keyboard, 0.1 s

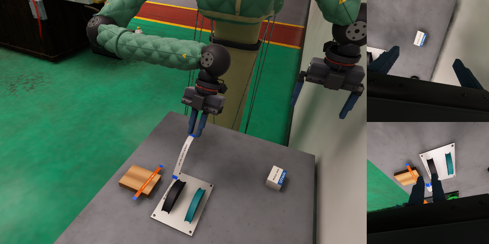R 56 461 543, -19 93 -32, 87 0 -50, 16. L 371 347 525, 0 100 0, 91 0 -41, 110. Camera 1424, 3 62 79, 100 -5 0

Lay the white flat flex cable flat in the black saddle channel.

R> a6 f3 s13 k3 j2 x1
